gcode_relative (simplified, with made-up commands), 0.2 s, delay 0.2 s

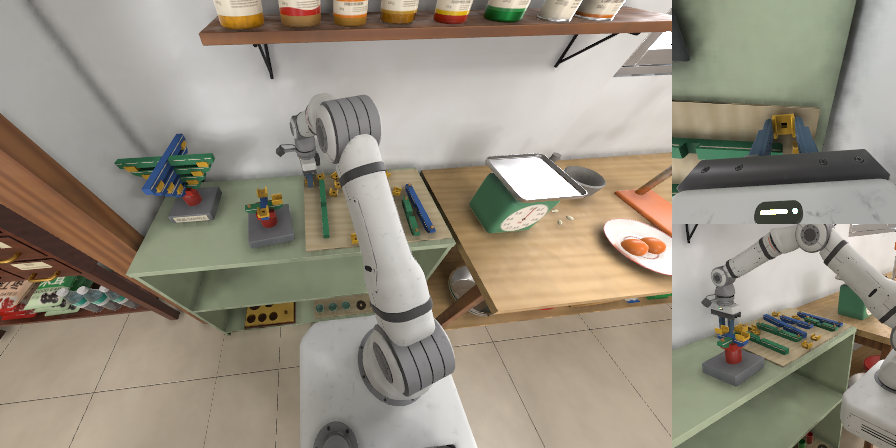R 687 172 26, 1 0 -100, 99 15 1, 30. Base. Camera -1 142 610, 62 -7 -78, -11 -99 0

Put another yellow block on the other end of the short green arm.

G91 G1 X-0.2 Y0.1 Z14.9 A0.0 B0.0 C0.0 S0.5
